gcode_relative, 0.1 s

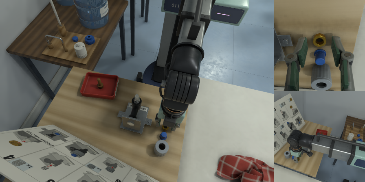R 660 7 27, 0 0 -100, 0 100 0, 41. Camera 922 -32 617, -52 -13 -84, -28 96 2

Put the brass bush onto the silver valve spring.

G91 G1 X-0.1 Y-0.6 Z-1.8
